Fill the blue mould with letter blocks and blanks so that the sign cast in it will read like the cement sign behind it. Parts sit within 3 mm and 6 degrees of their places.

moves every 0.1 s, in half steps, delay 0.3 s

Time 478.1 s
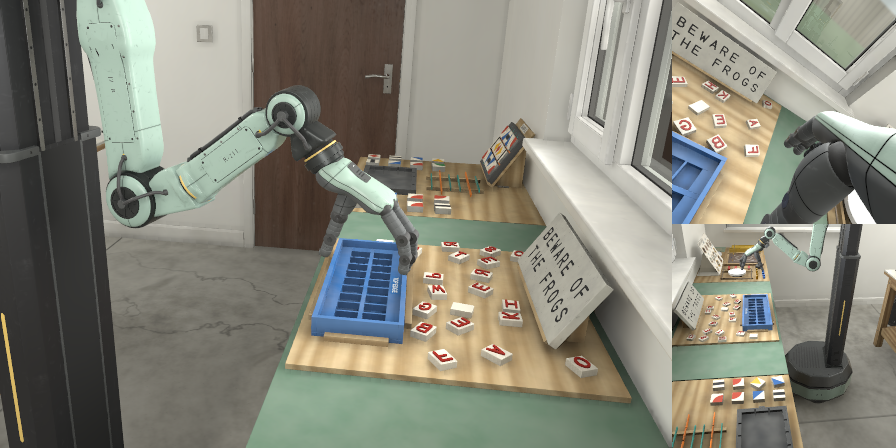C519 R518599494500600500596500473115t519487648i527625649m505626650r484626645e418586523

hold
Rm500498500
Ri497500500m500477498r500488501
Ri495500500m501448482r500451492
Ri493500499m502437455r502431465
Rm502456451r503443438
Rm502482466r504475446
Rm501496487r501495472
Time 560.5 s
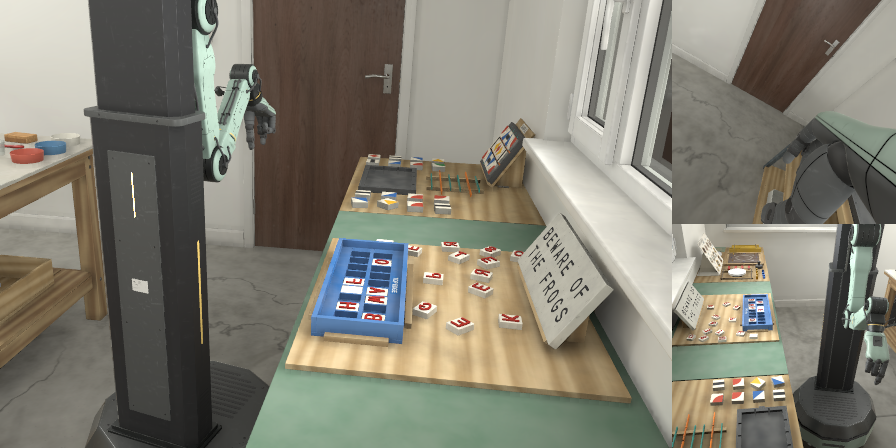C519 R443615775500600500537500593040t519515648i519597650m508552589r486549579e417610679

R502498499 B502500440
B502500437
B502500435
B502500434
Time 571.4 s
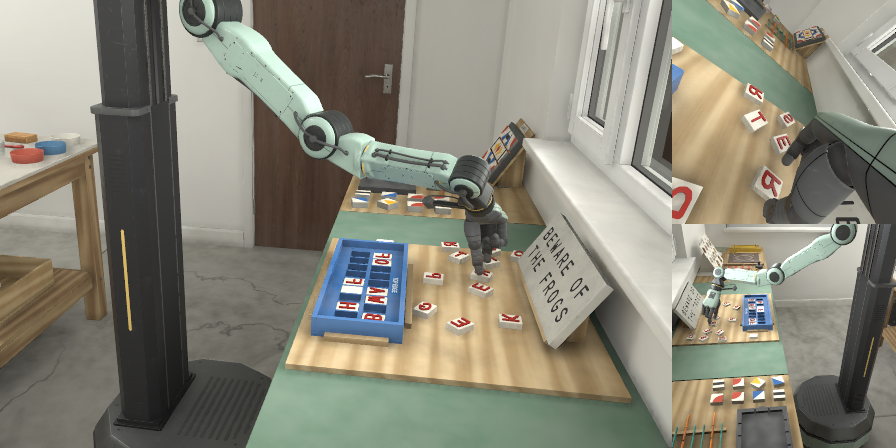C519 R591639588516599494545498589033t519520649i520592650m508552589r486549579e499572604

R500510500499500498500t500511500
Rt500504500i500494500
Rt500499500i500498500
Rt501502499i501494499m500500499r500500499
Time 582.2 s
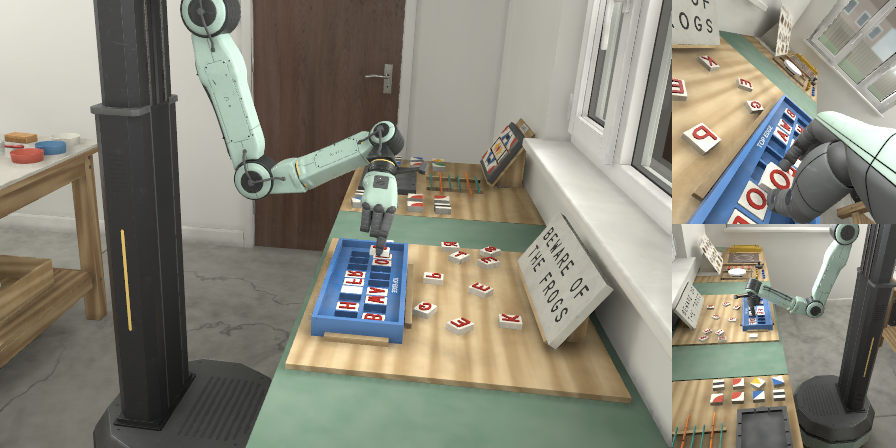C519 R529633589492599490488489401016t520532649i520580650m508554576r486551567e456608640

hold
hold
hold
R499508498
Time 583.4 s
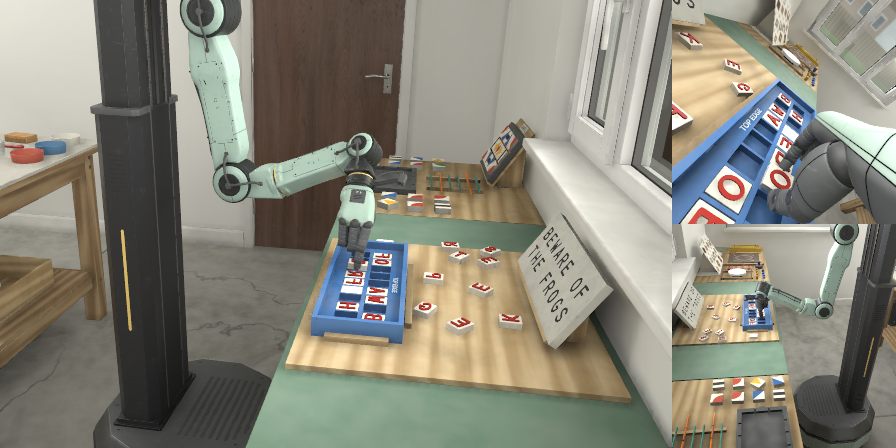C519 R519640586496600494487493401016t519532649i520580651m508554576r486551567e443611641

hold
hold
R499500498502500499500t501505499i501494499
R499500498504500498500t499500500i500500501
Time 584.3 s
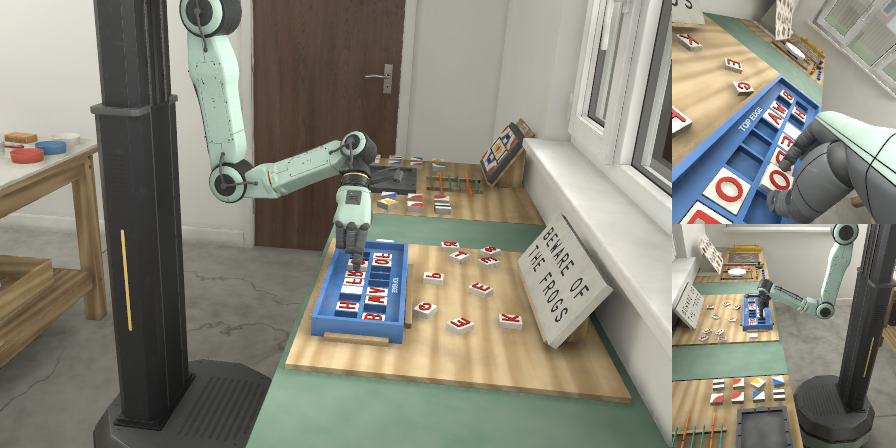C519 R519640586500600498486498401018t519530649i520580651m508554576r486551567e441611641

R502484499500498500500t501492500i499511499m500499506r500498506
R507478497500494500500t501491500i499514499m500500507r500497508
R522476494500488500500t500490500m500500507r500497508
R553478486500476500500i500506500m500500507r500499506
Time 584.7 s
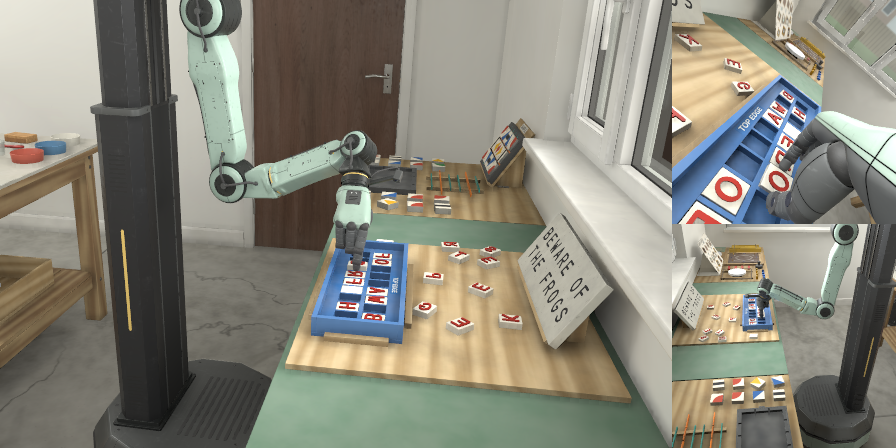C519 R519639586500600498486498401021t519528649i520582650m508554576r486551567e441611641

R585482478500466500500m500499506r500500504
R603490474500460500500
R612496471500456500500
R614498470499454498500m500500501r500500501
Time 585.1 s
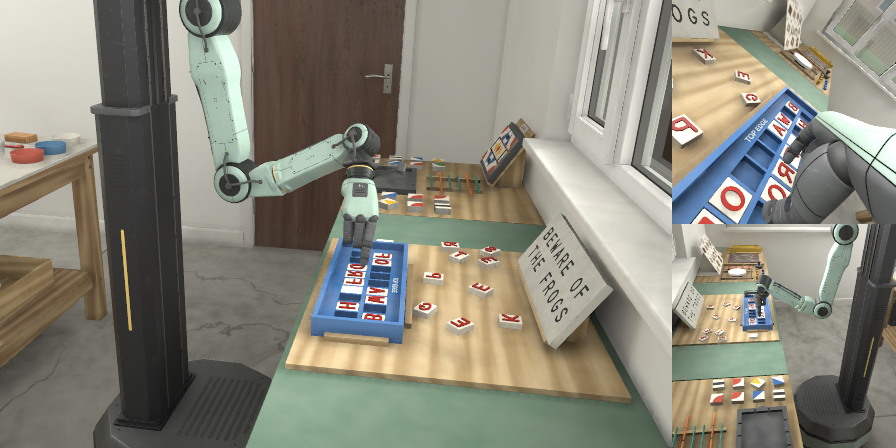C519 R525634584500600498497498400039t519517649i519596650m508554585r487548577e445610639

R612498469499456498500
R612500469499456498500
R614504470498456496500
R612514471498456496500
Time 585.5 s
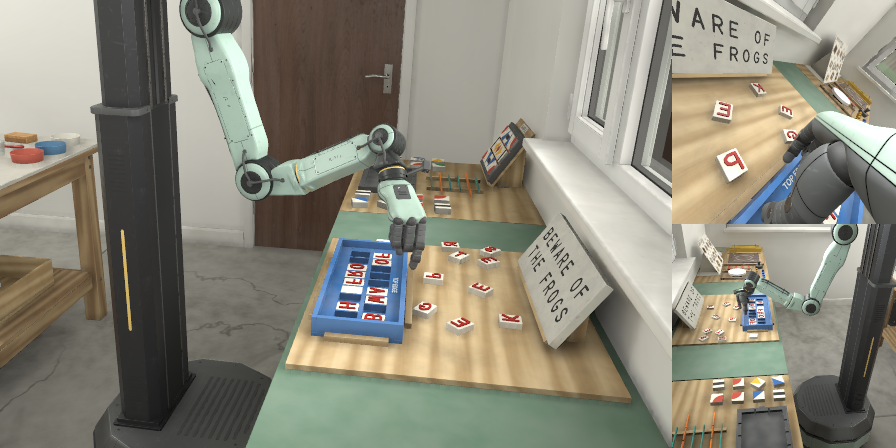C519 R549633578500600498529499404040t519516649i519597650m508553589r487548579e460606633

R604524473500458496500
R580528478500468496500
R551526487498480496500
R524516495498490496500
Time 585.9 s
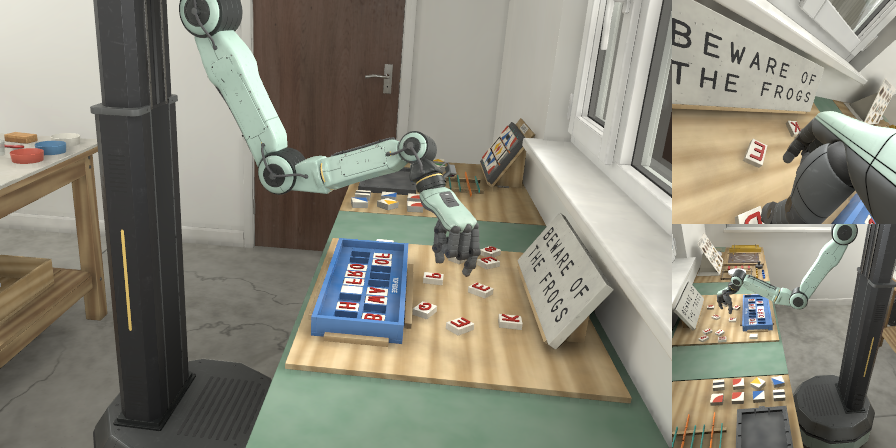C519 R574634571500600498559499420040t519515649i519597650m508553589r487548580e475599625

hold
R500500500
hold
R500504500t500502500i500498500
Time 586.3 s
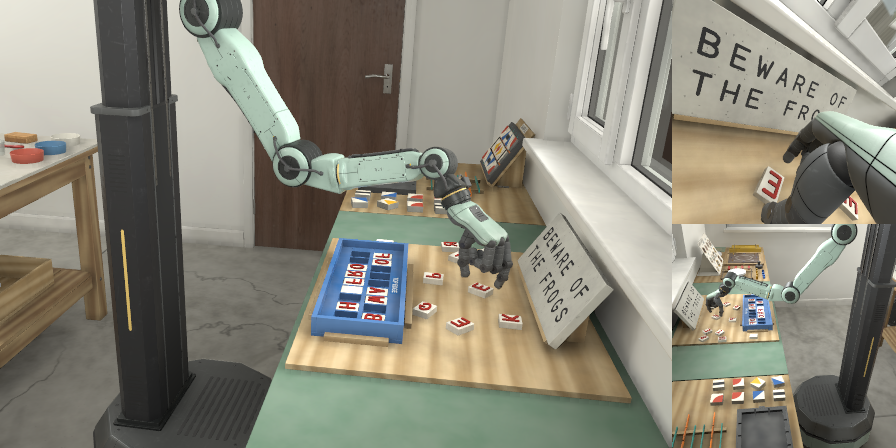C519 R587639568501600498572498431040t519515649i519597650m508553589r487548580e483593621

R500520500t500505500i500495500
R500534500t500508500i500492500
R500526500t500510500i500490500
Rt500511500i500490500
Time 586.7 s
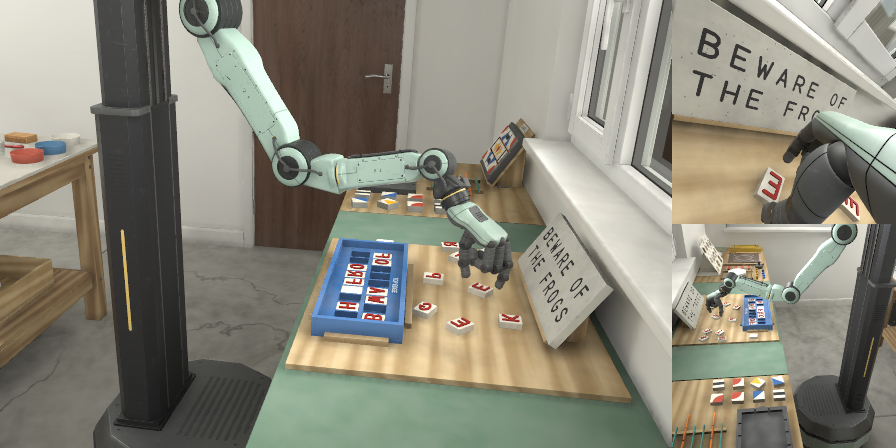C519 R587640568502600498572497431040t519516649i519597650m508553589r487548580e482593621

Rt500502500i500497500m500500499r500500499
R498500501t501504499i501495499m500500497r500500497
Rt501506498i501492498m500500496r500500496
R498498501t501507498m500500496r500500496
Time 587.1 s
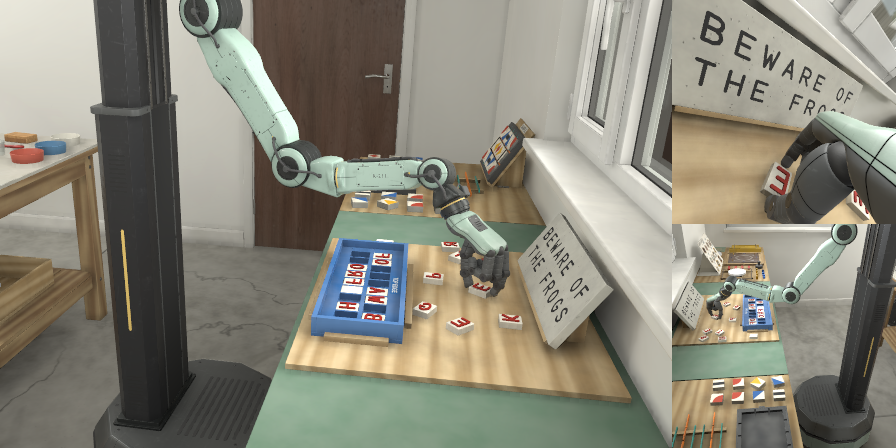C519 R587645568502600498572497431025t519526649i519586650m508553589r487548580e482594621

R491480495500498500500t501510498i501491498m500500496r500500497
R479462488500494500500i501491499m500500496r500500497
R448450469498484501500m500500496r500501497
R417450455496476502500m500500496r500501497
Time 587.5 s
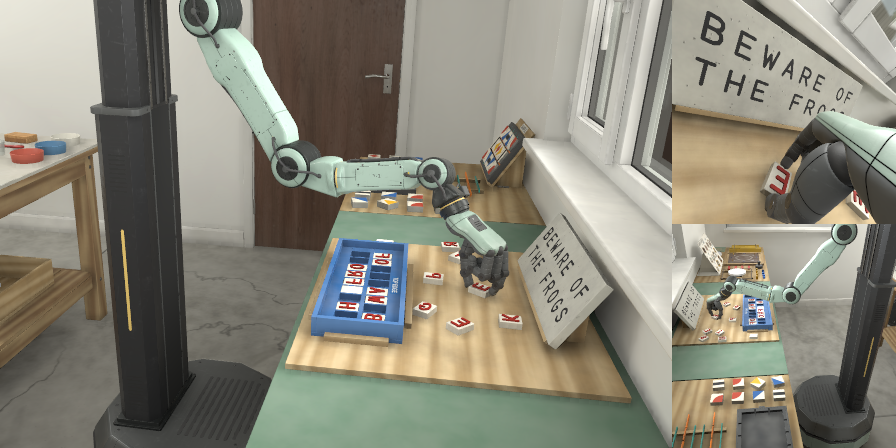C519 R587644568502600498572497431024t520526648i520585649m508553585r487548576e482594621

R398460444496472500500m500500496r500501497
R390470441496468500500
R390486439494466501500m500501497r500501497
R390496439494466501500
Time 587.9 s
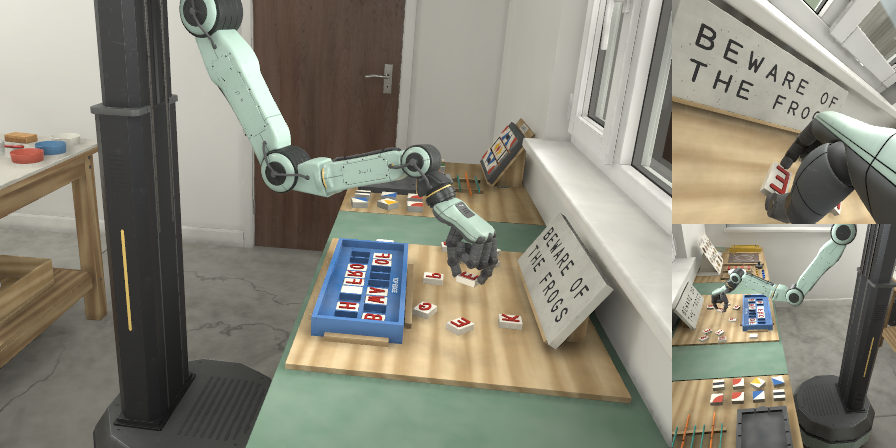C519 R576635562502600496579496439023t520527648i520585650m508553580r487549572e474598619

R390500439496468500500
R389504438496468500500r500502499
R397514442495470498500
R413524452496474497500
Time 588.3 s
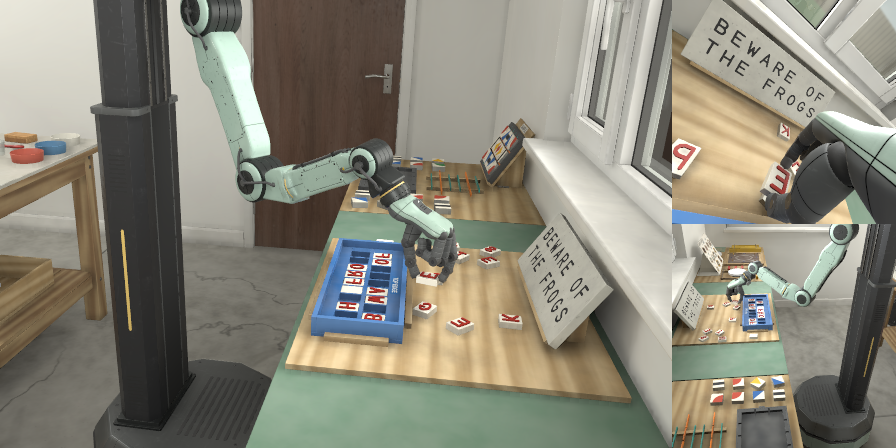C519 R551631549504600492592493461024t520527648i520585650m508554576r486550568e460603616

R447528472498482501500
R478526486498490501500
R494516496
hold
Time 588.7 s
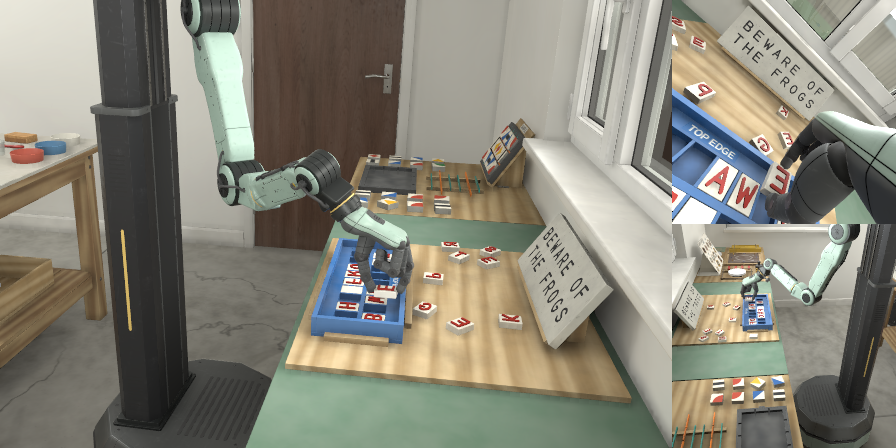C519 R529633536508599490598490484024t520527648i520585650m508554576r486552567e450604612

hold
hold
R500506500500498496500
R498514501498498492500
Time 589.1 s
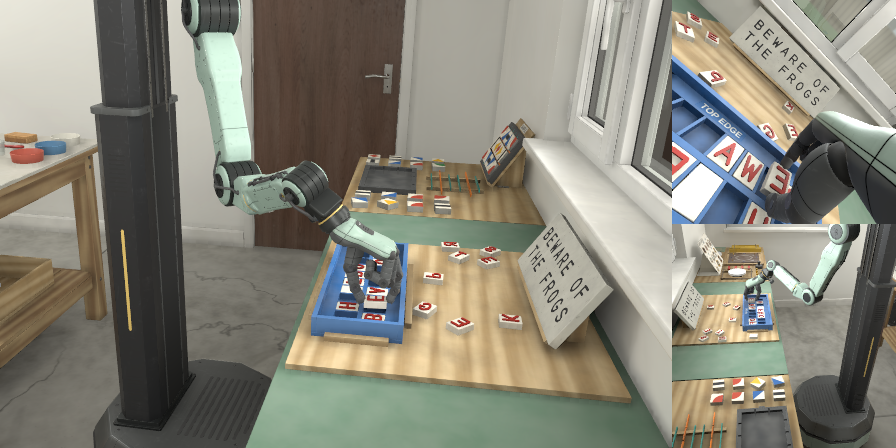C519 R526637535509599489599490488024t520527648i520585650m508554576r486552567e448604611

R495512503498498492500
R494506505501498497500
R498504501510500506500
R505504496517500512500
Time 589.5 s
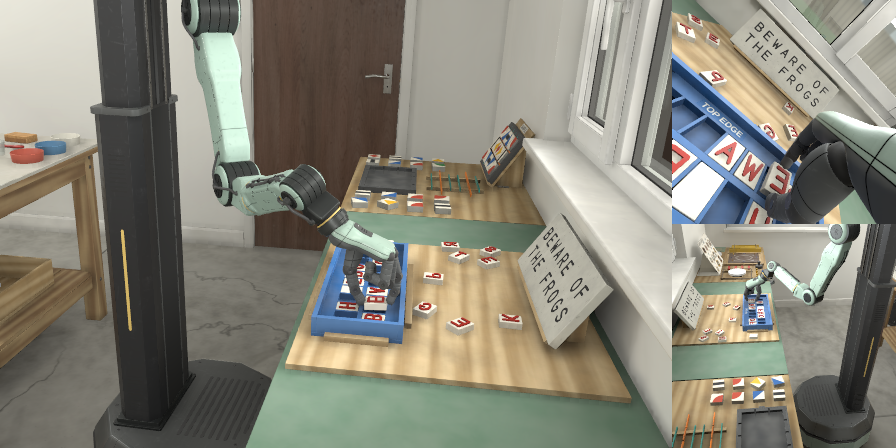C519 R526639535512599489599487489024t520527648i520585650m508554576r486552567e447605612

R505502496512500507500t501507499i502489498
R502500499505500502500
hold
hold
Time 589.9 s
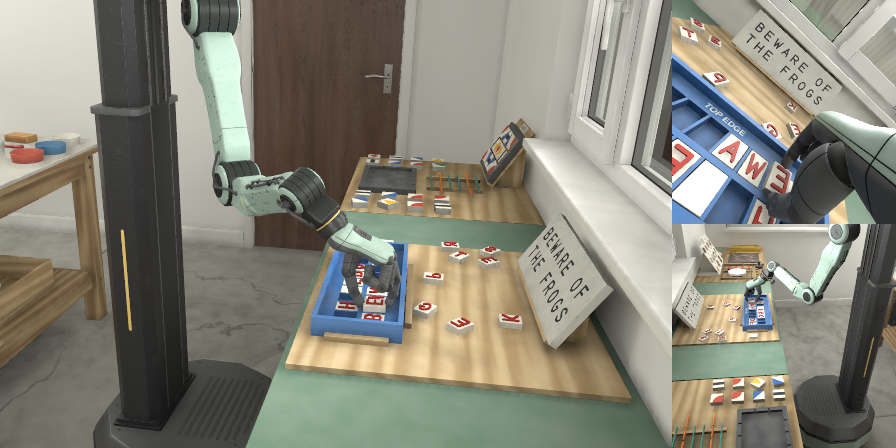C519 R526639535509600495599491489023t519528648i519586650m508554576r486552567e449603609

R500500500t500506499i501492498
R501500497503500501500t500502500i500497500
Rt500499500i500501500
hold
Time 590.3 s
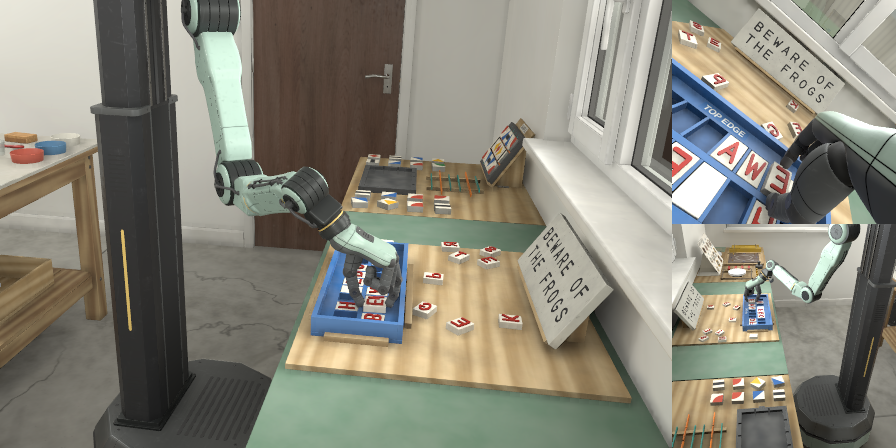C519 R526639535508600498599492489023t519527648i520585650m508554576r486552567e450603608

Rt500499500i500501500
R500500500t500499500i500501500
R500492500t500497500i500503500
R502482499t500492500i500507500m500499504r500498503
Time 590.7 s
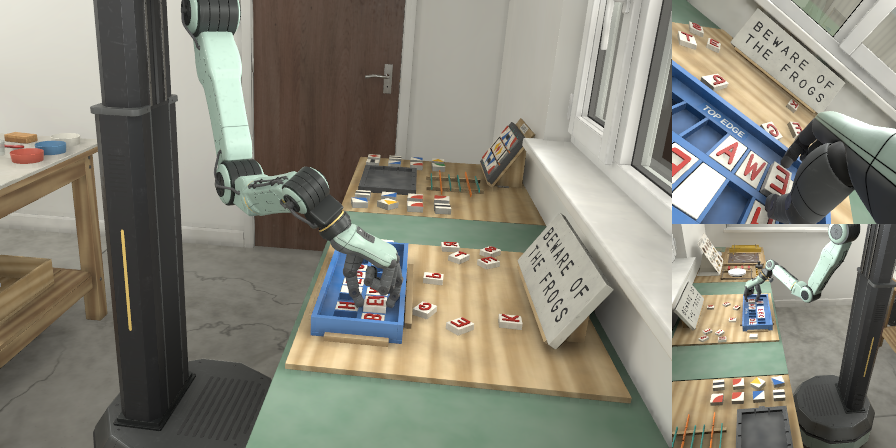C519 R526639535507600499599493489026t519526648i520587650m508554576r486552567e450602607

R505474497498492501500t500491500i500509500m500499507r500497507
R515472495496482502500m500500507r500497508
R536472492495464503500m500500507r500498507
R554474488492448502500m499500506r500500505
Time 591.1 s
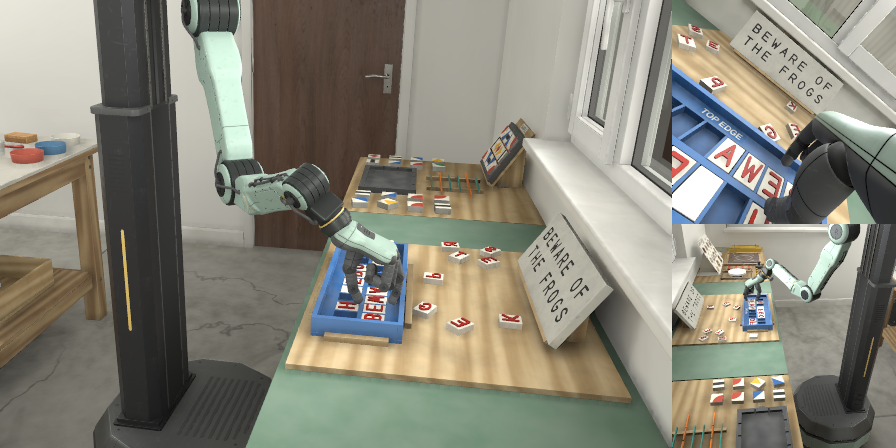C519 R526637535507600499599493489033t519520648i520592650m508553578r487551569e450602607

R563484492491438500500m499499505r500500504
R563494503491436500500
R558500519488436499500
R553506532489436496500
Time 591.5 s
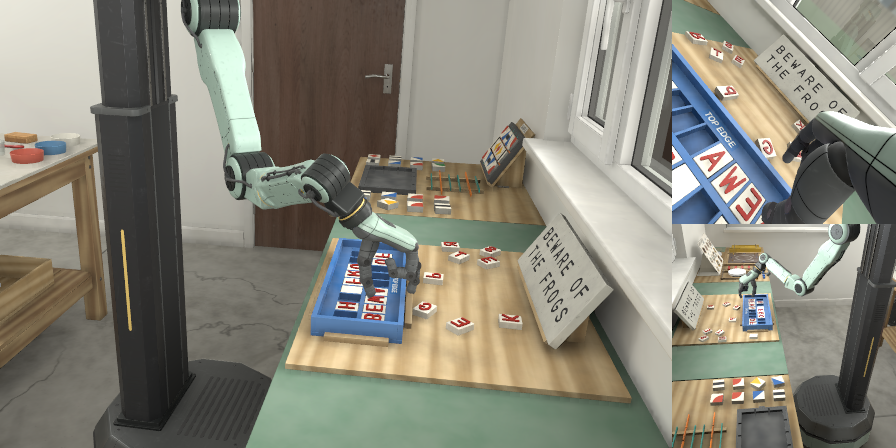C519 R535631532507600495598494521040t519516648i520597650m508553587r487549578e457596597

R546520540491438495500
R537532540491446495500
R522536527494464496500
R508530512497480499500
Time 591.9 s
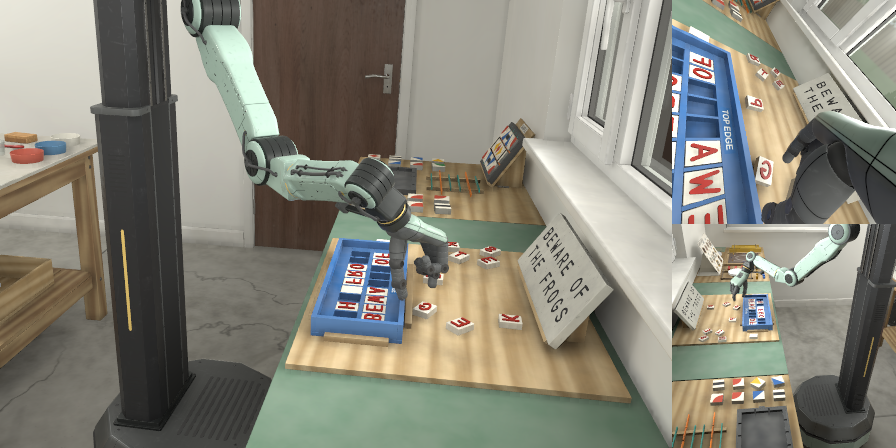C519 R548632537511599492575497566040t519516648i520597650m507552589r487548580e470584587

R502516504
R500504500
hold
hold
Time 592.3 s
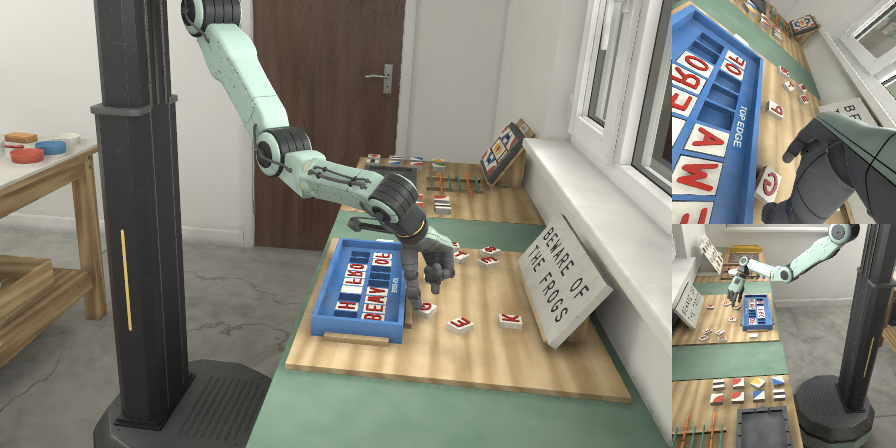C519 R552639542515599492556498583040t519516648i520597650m507552589r487548580e477578585

R500518500t501504501i500497500
R499536498t501507501i500493500
R499526498t500510500i500490500
R500508500499498498500t500511500i500489500
Rt500501500i500498500
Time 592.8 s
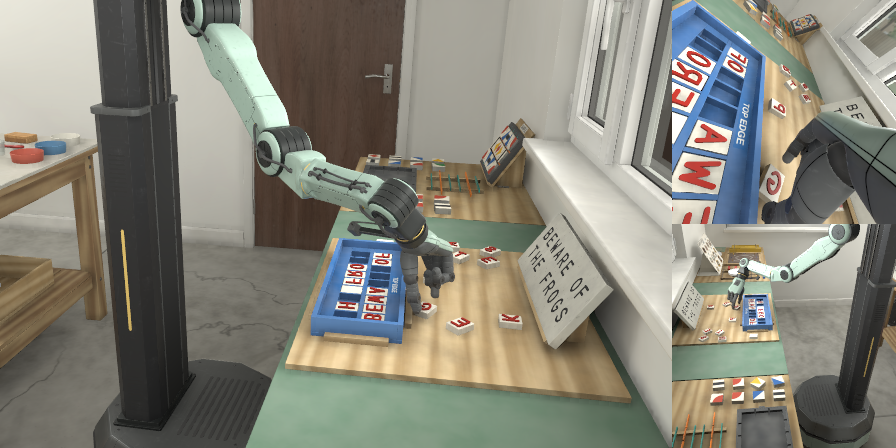C519 R552642542515599492557498582037t519518649i520595650m507552589r487548580e477578585

R500500500500500500500t500504499i500495499m500500499r500500498
R500500500t501508498i501491498m501500496r500500496
R500496500t501511498i501489498
R500480500m500500496r500500496
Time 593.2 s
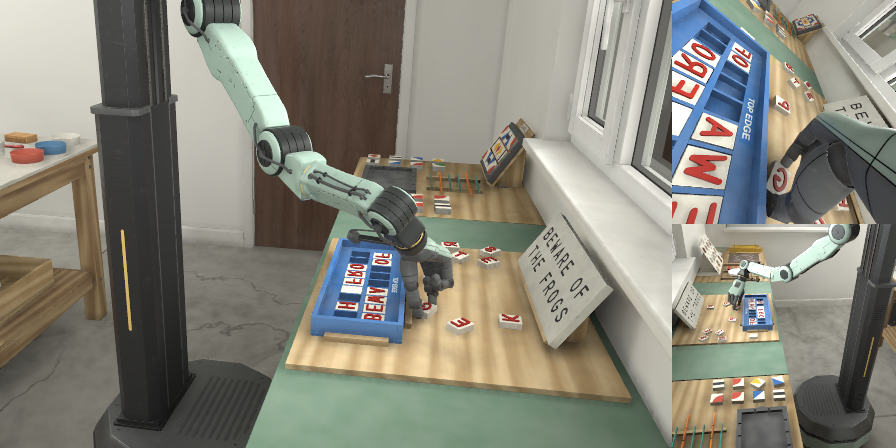C519 R552645542516598492556498583025t519525649i520587650m507552589r487548580e477578585

R499462503500502500500m500500496r500500497
R495454513502510499500m500500496r500500497
R491452524503516501500m500500496r500501497
R488462535503524501500
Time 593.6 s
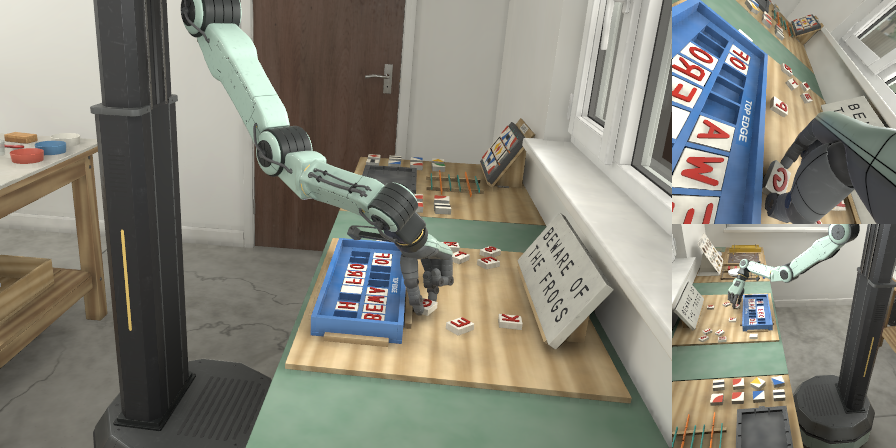C519 R553642542516598492556498583023t520527648i520585650m508552584r487548575e477578585

R485476543503530501500m500500496r500501497
R481484549504534500500
R477490555504536500500m500501498r500501497
R472498562506538499500
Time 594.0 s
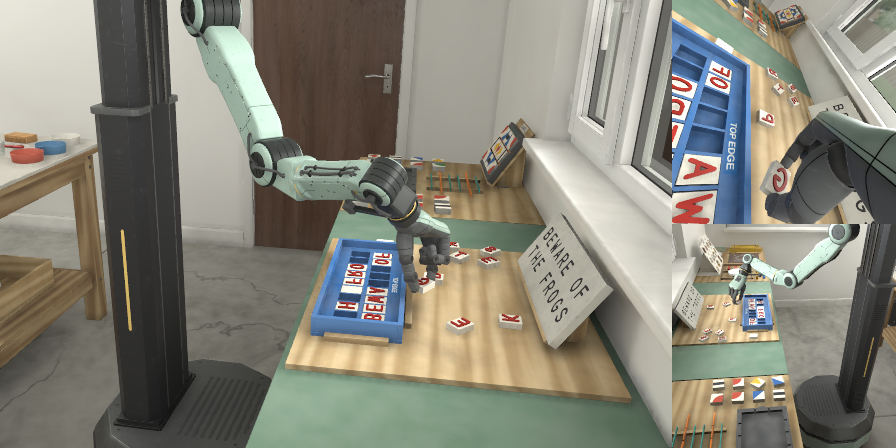C519 R550632548514599491568497573023t520527648i520585650m508552579r487549571e472586591

R465502567506540499500m500502499r500502499
R460502570506542499500
R455502574506542499500
R451502579504542500500
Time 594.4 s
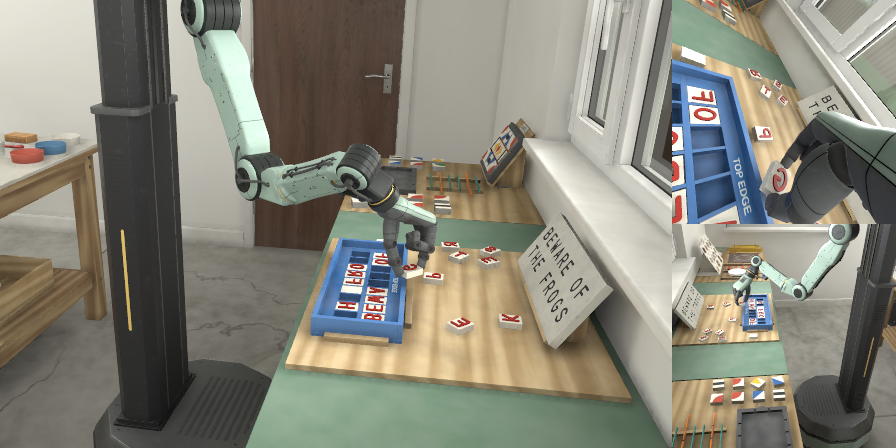C519 R545631560512599490586495551023t520527648i520585650m508553577r487551568e462598606

R446504583504544498500
R444512582505542497500
R444518577505538497500
R452524567504532498500
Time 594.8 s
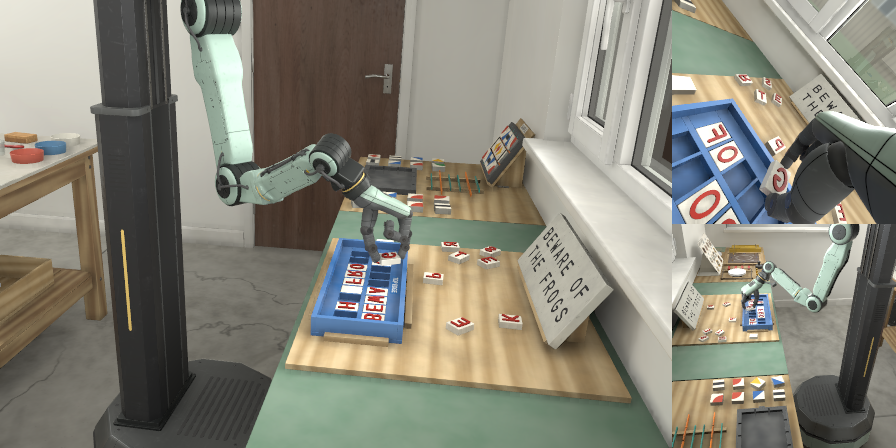C519 R534631577509599490598493520024t520527648i520585650m508554576r487552568e447608625

R464528550502524499500
R477522531502516499500
R491510513
hold
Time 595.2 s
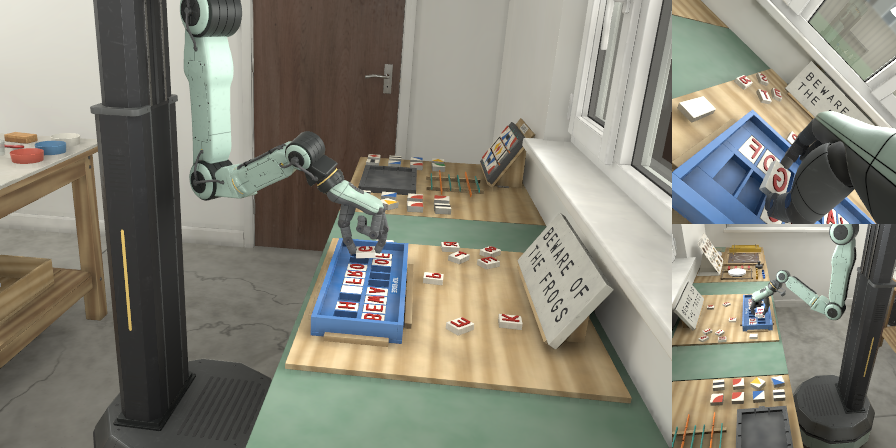C519 R523635593509599491599491492024t520527648i520585650m508554576r487552568e427612645

hold
R499508498502498499500
R496514497
R494512496
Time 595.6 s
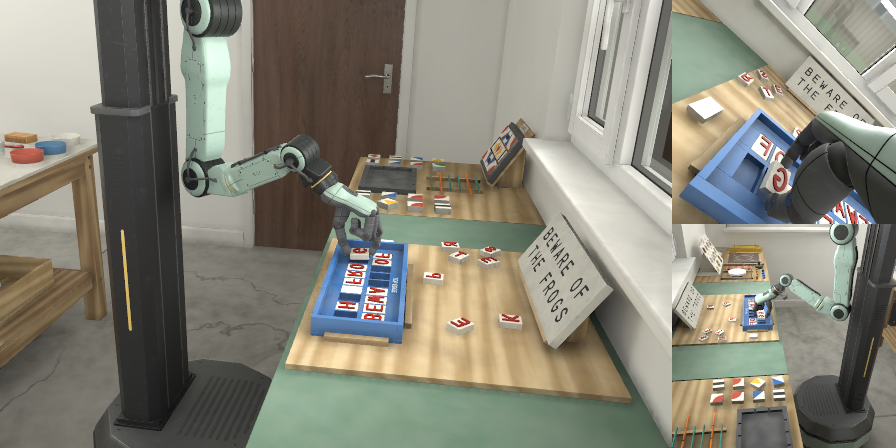C519 R521637596509599491599490487024t520527648i520585650m508554576r487552568e421611650

R496506495498498501500
R499504498493498508500
R504504503486500513500t499509498i501490498r500500499
R504504505487500510500
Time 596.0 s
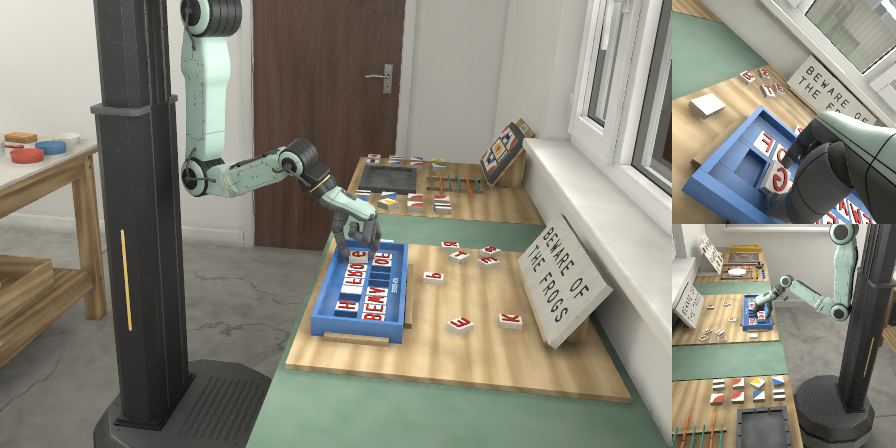C519 R520639596509599492599490488023t520527648i520585650m508554576r487552568e421611651

hold
hold
R500500500500500500500t500507499i501493499
R503500501t500502500i500497500
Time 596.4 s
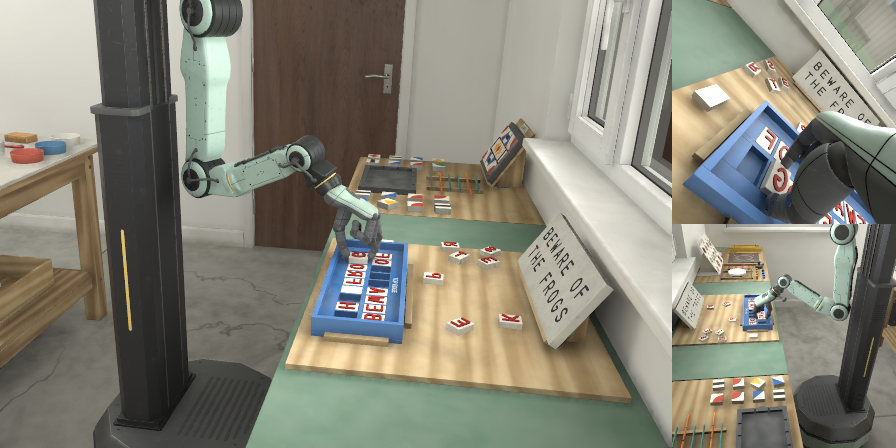C519 R520640596502599484599496489024t519527648i520585650m508554576r487552567e421611649

R503500501498500501500t500499500i500501500
hold
R500500500500500500500t500499500i500501500
R500498500
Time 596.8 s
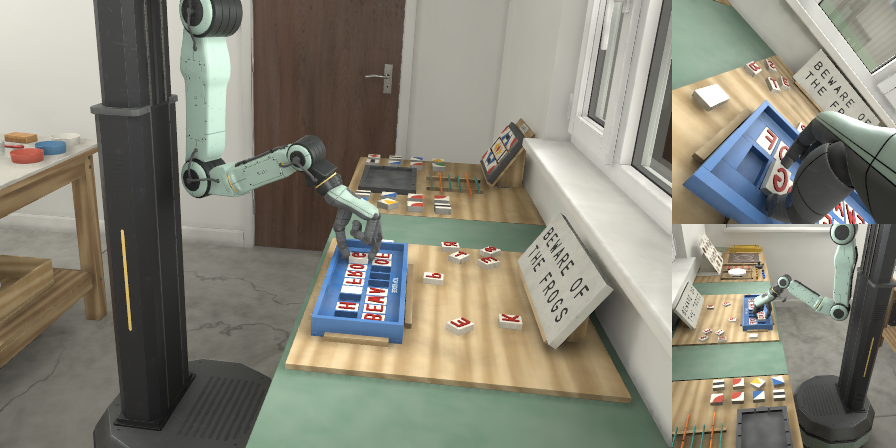C519 R520640596501599484599497489025t519526648i519586650m508554576r487552567e421611649

R500492500t500497500i500503500
R503484501500498500500t500493500i500506500m500499504r500498504
R511478504500490500500t501491500i500508500m500498508r500497507
R524476509500478500500i500506500m500498509r500498509
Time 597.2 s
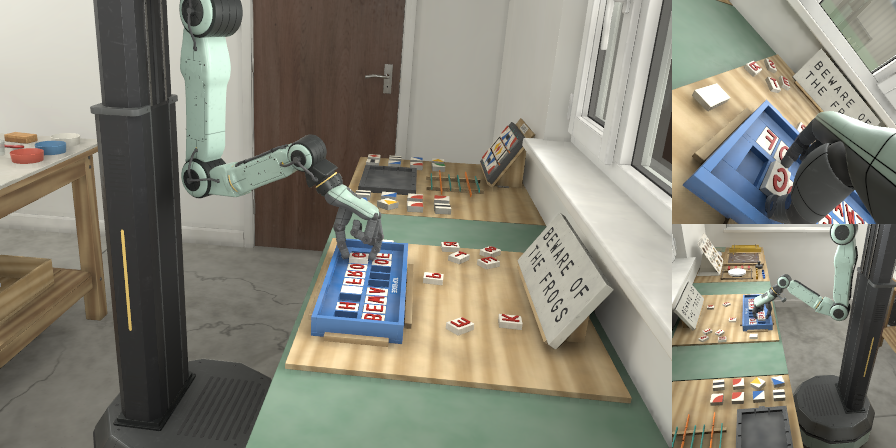C519 R520639596501599483599497489027t519525648i519587650m508554576r487552567e421611649

R556478520500454500500m500500507r500499507
R585484531500432500500m500500505r500500505
R603492535498426501500m500500504
R608498537498426501500r500500502
